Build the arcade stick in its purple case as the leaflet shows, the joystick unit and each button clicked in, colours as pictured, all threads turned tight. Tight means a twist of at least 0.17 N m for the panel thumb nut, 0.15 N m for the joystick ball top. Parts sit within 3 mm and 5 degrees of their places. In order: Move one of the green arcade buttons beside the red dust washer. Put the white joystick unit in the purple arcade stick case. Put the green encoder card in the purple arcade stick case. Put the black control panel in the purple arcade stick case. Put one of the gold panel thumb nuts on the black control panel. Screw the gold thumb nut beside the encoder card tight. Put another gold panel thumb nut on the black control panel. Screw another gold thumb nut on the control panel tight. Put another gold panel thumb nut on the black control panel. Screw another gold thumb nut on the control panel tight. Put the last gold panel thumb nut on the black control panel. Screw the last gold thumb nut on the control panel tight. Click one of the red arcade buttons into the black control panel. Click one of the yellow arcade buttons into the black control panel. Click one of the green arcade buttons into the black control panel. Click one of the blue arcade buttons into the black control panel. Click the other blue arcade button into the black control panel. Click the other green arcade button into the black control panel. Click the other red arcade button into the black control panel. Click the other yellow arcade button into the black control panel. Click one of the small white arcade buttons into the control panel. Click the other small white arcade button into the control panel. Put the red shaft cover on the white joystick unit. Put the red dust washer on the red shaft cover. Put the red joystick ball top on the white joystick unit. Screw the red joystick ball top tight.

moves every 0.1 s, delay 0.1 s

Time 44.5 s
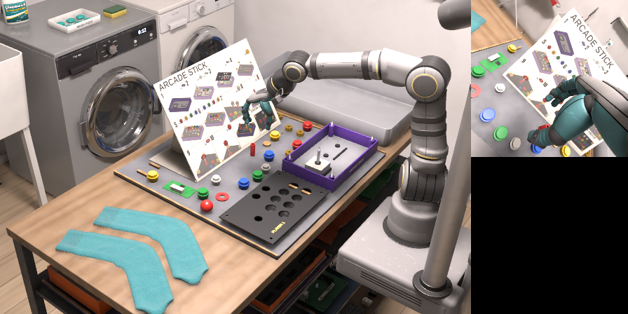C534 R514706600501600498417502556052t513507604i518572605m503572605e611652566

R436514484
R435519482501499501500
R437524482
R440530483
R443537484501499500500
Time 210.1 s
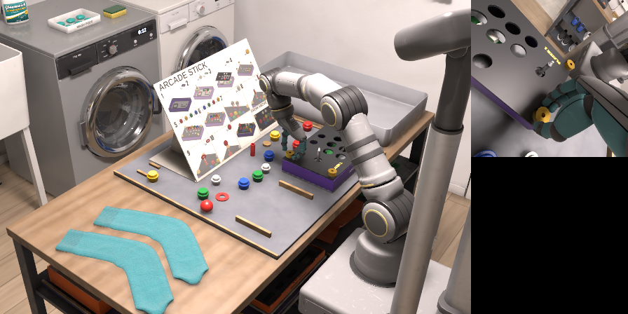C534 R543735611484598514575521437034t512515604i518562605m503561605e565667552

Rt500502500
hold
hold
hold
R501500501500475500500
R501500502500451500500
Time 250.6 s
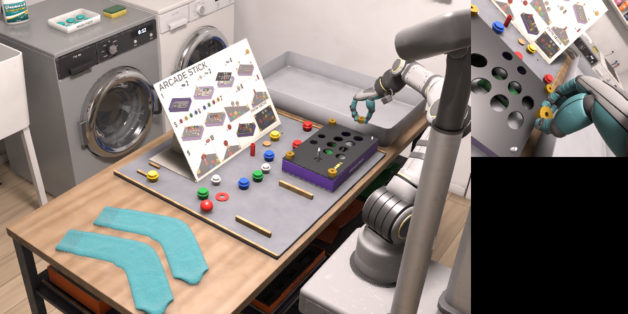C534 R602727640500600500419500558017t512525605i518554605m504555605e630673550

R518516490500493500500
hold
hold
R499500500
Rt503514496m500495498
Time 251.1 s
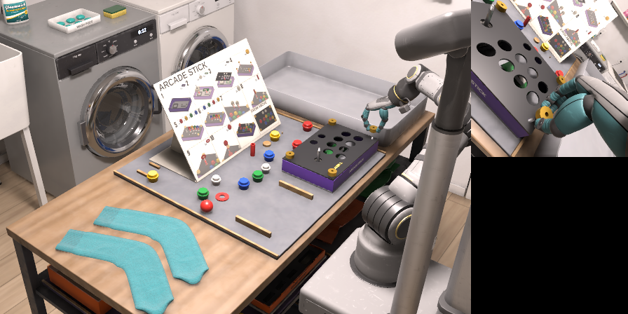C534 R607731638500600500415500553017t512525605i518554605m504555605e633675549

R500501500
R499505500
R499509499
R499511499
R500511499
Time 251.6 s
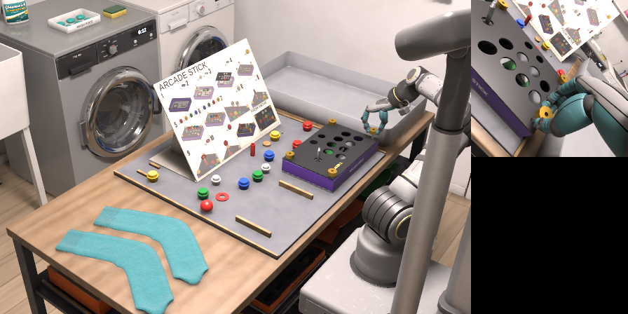C534 R607733637500600500415500553017t513525605i518554605m504555605e633675549

R500510500
R499509500
hold
hold
hold
R499502500500514500500
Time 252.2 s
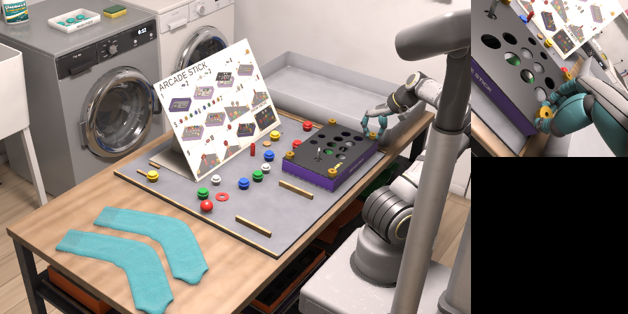C534 R607736637500600500415500553017t513525605i518554605m504555605e634676549

R499502500500529500500
R499501500500540500500
R499501501500543500500
R499502501500543500500
R499502501500544500500
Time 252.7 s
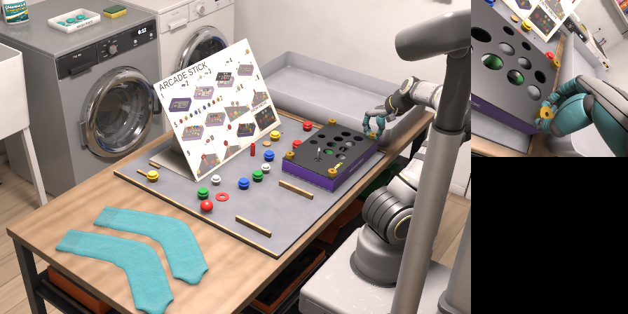C534 R607736637500600500453500588017t513525605i518554605m504555604e624663542

R499502501499543500500
R499502501499544500500
R499502501500543499500
R499501501500543499500
R499501501500543500500
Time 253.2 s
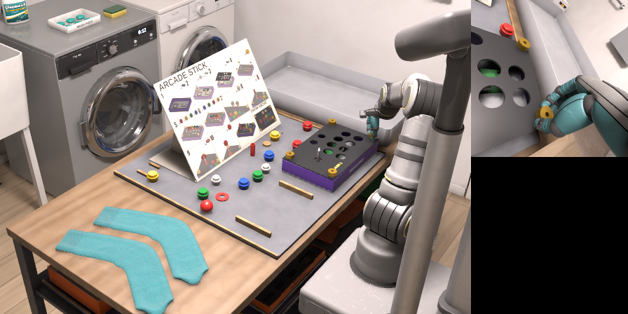C534 R606737638500600499516501599017t513525605i518554605m504555604e602655541

R500501501500541500500t501511497i499492498m500497499e477501508
R500501501501530499500t501504499i500497499m500499500
Rt500499500i500501500m500501500
Rt501499500i500501500
Rt501498500i500502500m500502500
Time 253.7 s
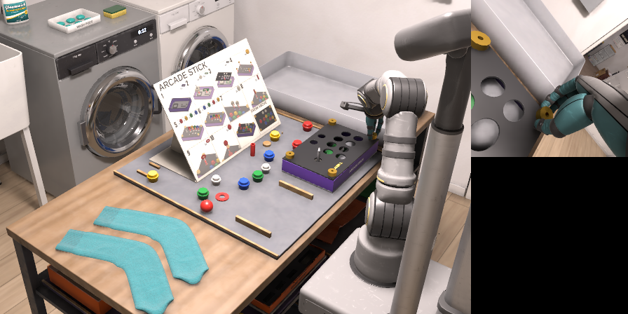C534 R606737638500600500552500585020t512523605i518555605m504556605e595656543

Rt501498500i500503500m500502500
Rt500494500i500506500m500506500
Rt500494500i500506500
Rm500503501
Rt500498500
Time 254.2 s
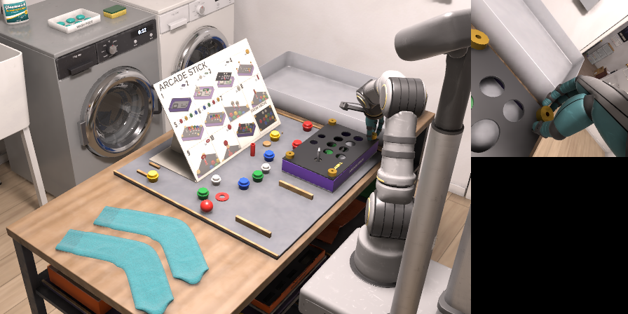C534 R606737638500600500553500585031t513518605i518561605m504562605e595656543

hold
hold
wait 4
R499500501497482501500
R499500501495465502500
R501499501493451502500
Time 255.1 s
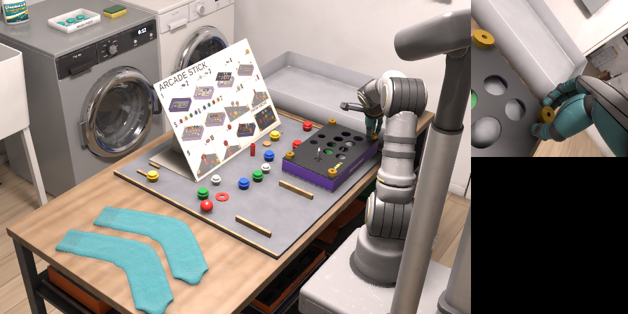C534 R606737638500600496530504595033t513517605i518562605m504562606e598656543

R501498502493446502500
R500497502493442501500e551517509
R499496502493439500500
R499496501493438498500
R498497500493437496500
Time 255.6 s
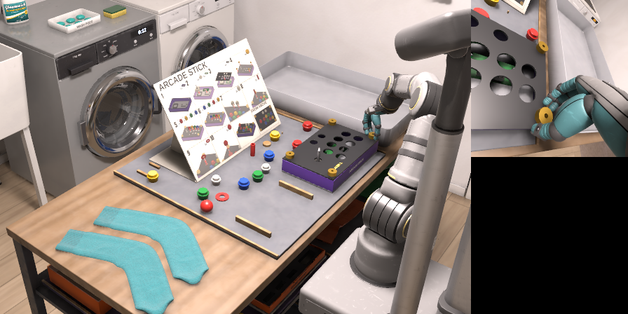C534 R606736638509599487445516582033t513517605i518562605m504562606e617663547

R498498500494437496500
R498499499496437497500
R499500498498437499500
R499501497500437500500
R500501497500438500500
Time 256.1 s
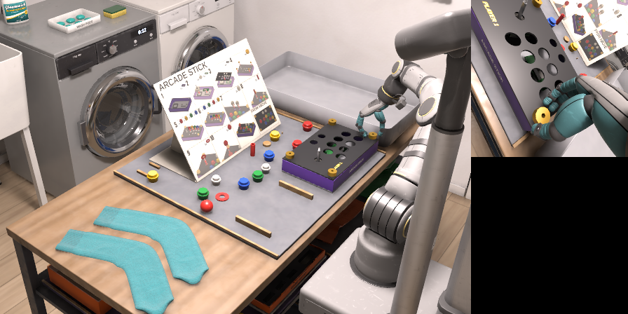C534 R606736638520598500402520501033t513517605i518562605m504562606e624678561

R500500498500438500500
R500500498500447499500t500507500i499494500m500494500
R499500499500467500500
Rm500494500
Rt500501500i500494500m500495500
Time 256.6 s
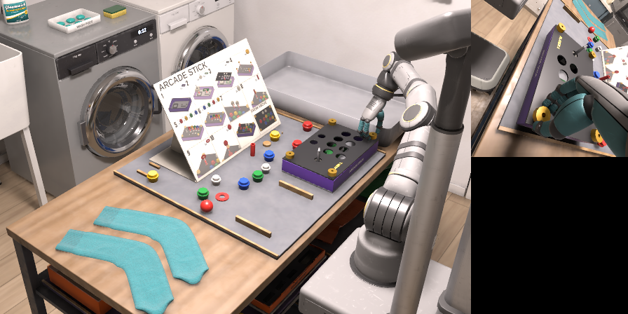C534 R607736637517598511417520448022t513521605i517556605m504556606e618688571

Rt500504498i500498499m500499499
R499500500500500499500t501508498i500496499m500499499
R499500500500511499500t500507498i500498499e507498496
R498499501500533499500
R498499502500555500500
R499499502500567500500t501506499
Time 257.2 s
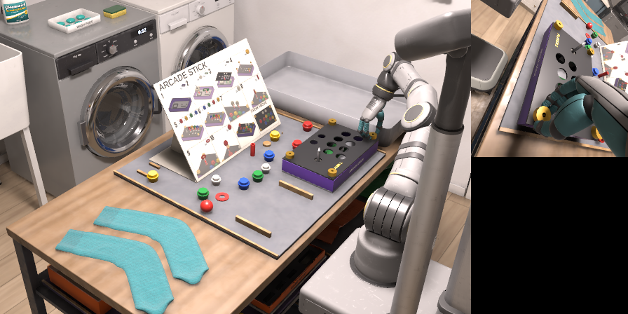C534 R607736638521598505405521477020t512522604i518555605m504554605e622684566

R499499502500571501500t502507499i500497499m500499500
R499499502500571500500t502508499i500496499
R500500502500571500500t503509498i500495499m500498499
R500500502501571500500t503510498
R501500502501571500500t503512497i499495499m500497499
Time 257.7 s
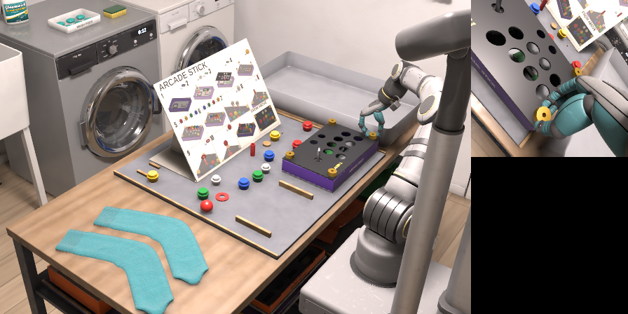C534 R607736638516598485427522565019t512522605i518555605m504554605e620668552

R501500502501571500500i499494498e463473484
R501500501500571500500t504512497
R501500501500571500500
R501499500500570499500
R501499500500570499500
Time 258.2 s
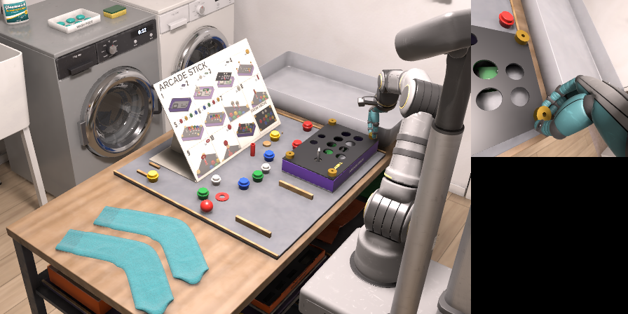C534 R607736638494598479524522595019t512523604i518555605m503554605e603659548

R501499500500571498500
R501500499500571498500e482511522
R501500499500571498500
R501500499500571499500
R500499499499571499500
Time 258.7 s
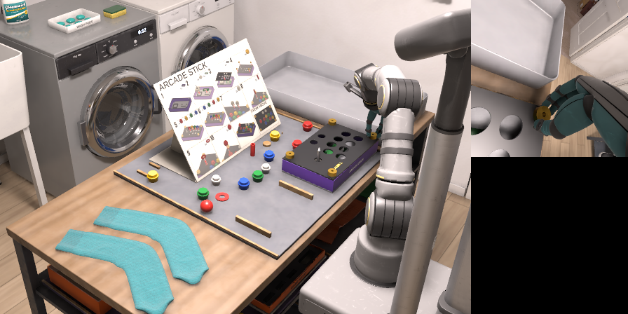C534 R607736638479598496595522524018t513523604i518555605m503553605e595663557

R499500499499571499500
R499500498499571499500
R498500498499571499500
R498500498499560499500t501506498i500496499m500499499
R499500499498537500500t500501500i500499500m500499500
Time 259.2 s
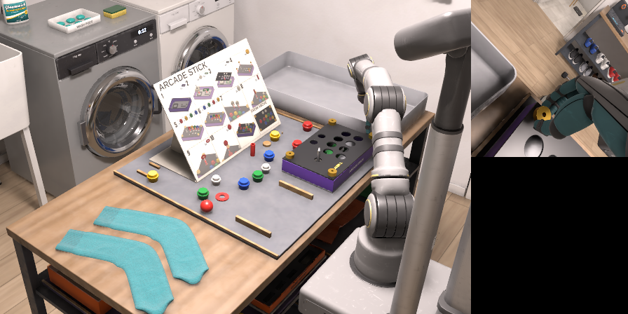C534 R607736637486598517565522427019t513523604i517555605m503554605e593677570

Rt500499500i500501500m500501500
R499499500499503500500t501499500i500502500m500502500
Rt501498500i500503500m500503500
Rt501498500i500503500m500503500
Rt501496500i500505500m500506500
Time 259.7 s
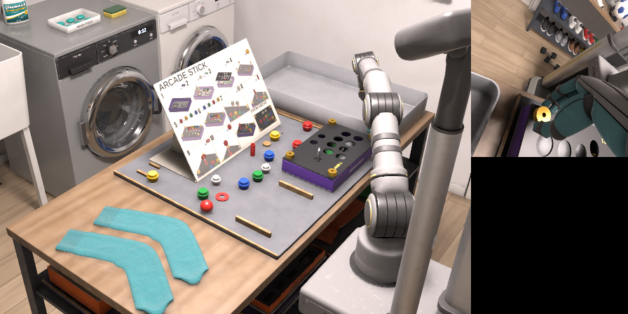C534 R607736637490598518547521415024t512520605i518557605m503556605e593680572

R500500500t500497500i500503500
hold
Ri500501500
hold
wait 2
R500499501500476500500e501487491
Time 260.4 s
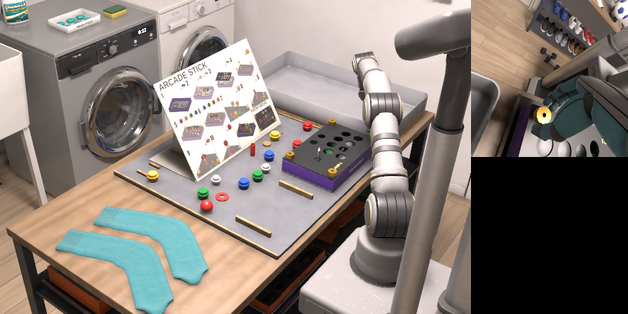C534 R607736637490598518548521415032t513517605i518561605m503561605e593680572

R501499501500452500500
R501499501500434500500
R500499501500430500500
R500499502500430500500
R500499502500429500500
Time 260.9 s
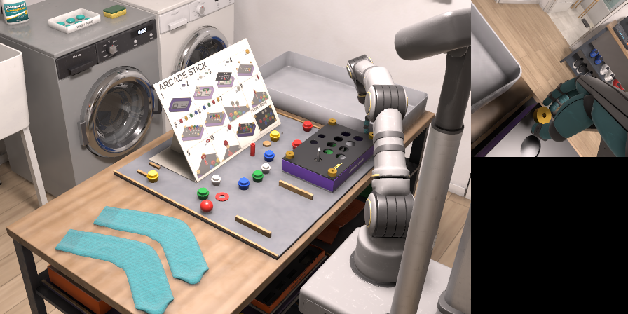C534 R607736638480598506594521472032t513517605i518561605m503561605e593667561

R499499502500430500500
R498499502500430500500e516481471
R498499502500430500500
R498499502500429500500
R497499502500429501500
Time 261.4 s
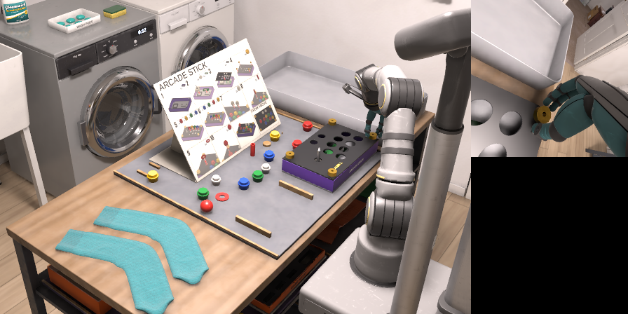C534 R607736638485598485569521569032t513517605i518561605m503561605e600659550

R497499502500430501500
R497500501500430501500e537509499
R497500501501430501500
R498500500500429501500
R498499499500429501500
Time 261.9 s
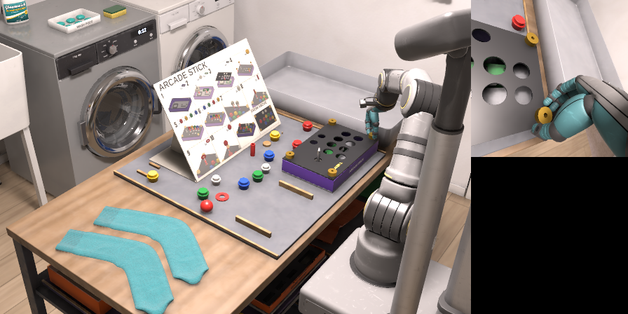C534 R606736638507598480472521593032t513517605i518561605m503561605e614663549

R498499499500429501500
R498499498500429501500
R499500498500429501500e515541533
R499500498499429500500
R500501498499430500500
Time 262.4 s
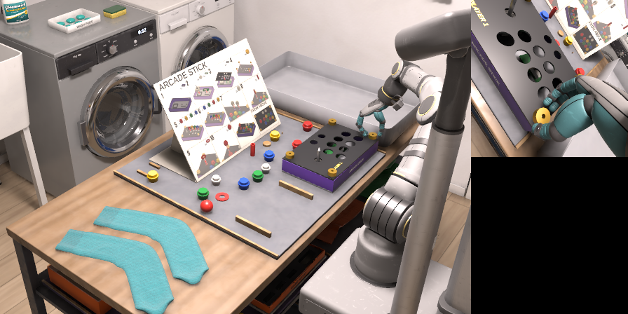C534 R606735637520598496404521518032t513517605i518561605m503561605e624679561

R500501497499434500500t500503500i500498500m500498500
R499500498500454500500t500506500i500496500m500496500
R499500499500476500500
R499499499t500505500i500496500m500496500
Rt500499500i500496501m500496501
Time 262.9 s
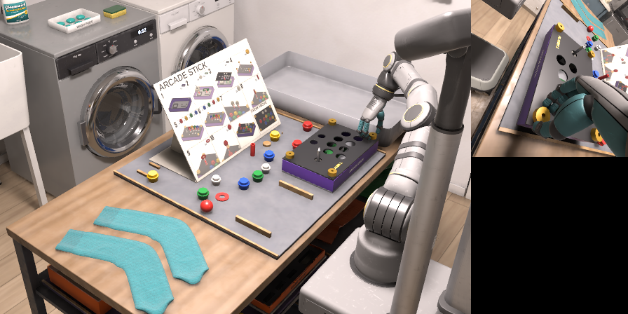C534 R607736637517598511416520449025t513521605i518558605m503558605e619688570

Ri500496500m500496500
Rt500502499i500500499m500501500
Rt501508498i500499499m500500499
Rt501512498i500497499
Rt501513497i500495499m500498499
hold
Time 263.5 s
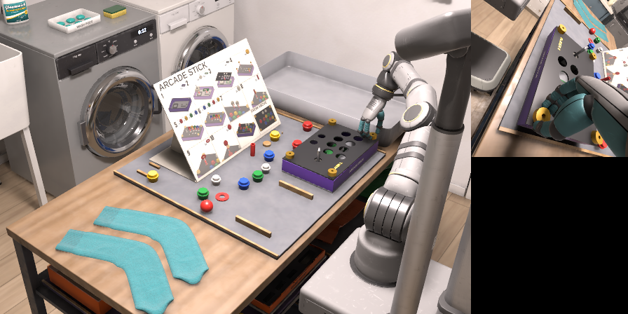C534 R607736637518598511417521449020t513523604i518554605m503555605e619687570

R498500500i500495499m500498500
R498500500500504500500
R498500501500524500500t500506499i500498500m500500501
R498500502500547500500
R498500502500564500500
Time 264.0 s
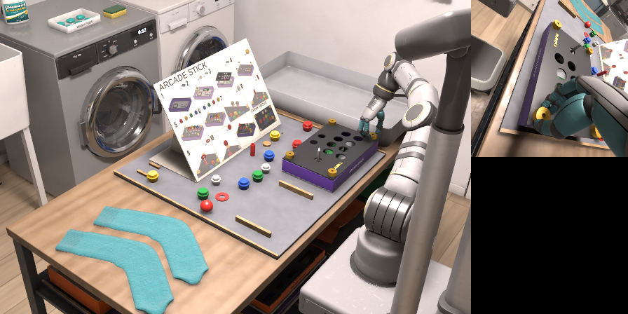C534 R607735637521598504404521480019t512523604i518554605m503555605e621684567

R498501503500569500500m500499499e513466465
R499501503500570500500t501507499i499496499m500498499
R500501503500570500500
R500501503500571500500t502508498
R501501502501571500500
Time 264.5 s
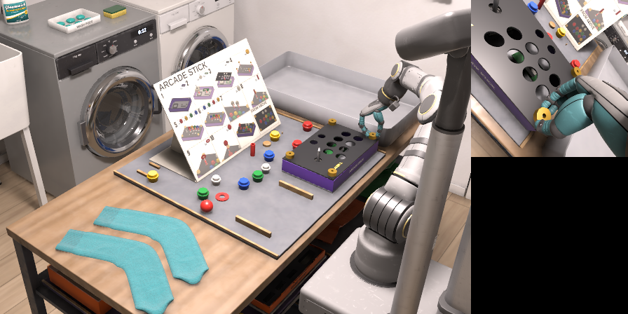C534 R606736638514598483437522574018t512524604i518554605m503554605e621668553

R502501502501571500500t503510498i500496499m500497500
R503501501501570500500i500495498m500497499
R502501501501570500500t503511498i500493498m500496499
R502501500500570500500e466492500
R502501500500571500500
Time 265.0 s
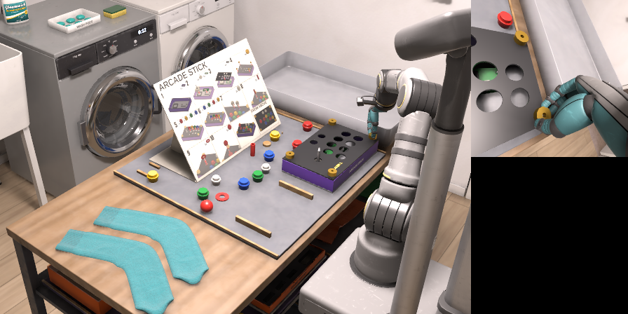C534 R607735638494598480525521594017t513525605i518554605m503555605e604659548

R502501499500571499500
R502501498500571498500
R502501498499571498500
R501501498499571499500e487520529
R500501497499571499500
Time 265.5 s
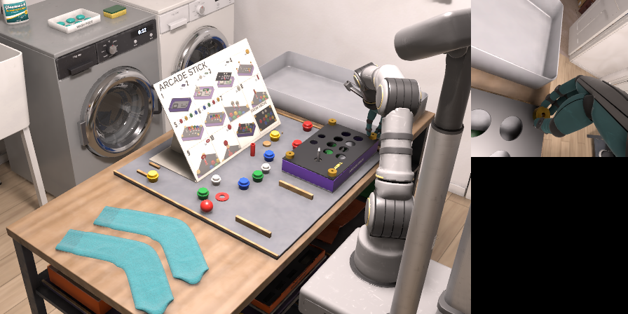C534 R607735638478598496595522522016t514525605i518554605m503554605e595663556

R499501497499570499500t500506498i499496499m501498499
R499501497499570499500
R498502497498570499500
R497501497498567499500t501505499i499497499m500499499
R497501498498547499500t501502500i500499500m500499500
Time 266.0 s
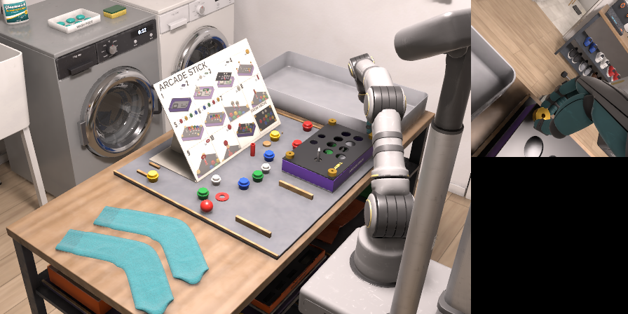C534 R607736637486598517565522427017t512524605i518553605m504554605e593676569

Rt501500500i500501500m500501500
R498501499499506500500t501499500i500502500
Rt501499500i500503500m500502500
Rt501498500i500503500m500503500
Rt500495500i500506500m500506500
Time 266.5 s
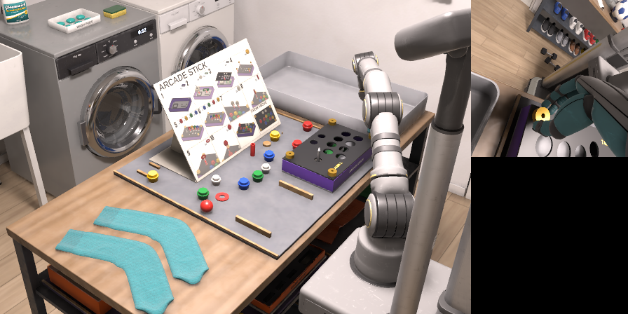C534 R607736637490598518548521415023t513521605i518556605m504556605e593679572

Rt500494499m500506500
Rt499496499
hold
Rt500501500
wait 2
R500500501500476500500e501487491
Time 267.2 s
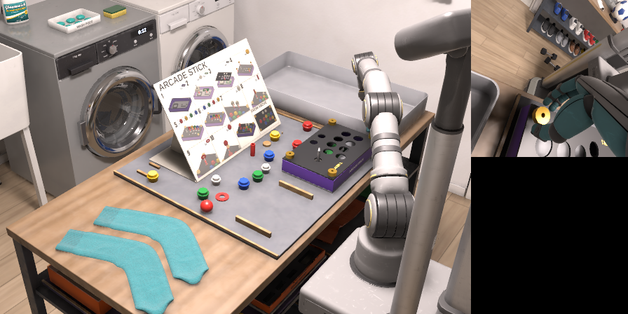C534 R607736637490598518549521415032t513517604i518561605m504562605e593679572

R501500502500452500500
R501499502500433500500
R501499502500430500500
R500499502500430500500
R500499502500430500500
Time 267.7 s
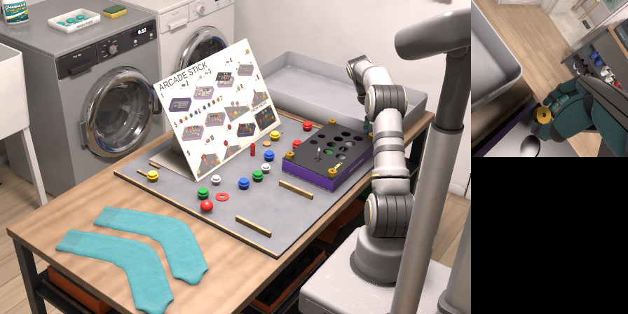C534 R607736638480598506594521473032t513517604i518561605m504562605e593667561

R499499502500430500500
R498499502500430500500e516482472
R498499503500430500500
R498499502500429500500
R497500502500429501500
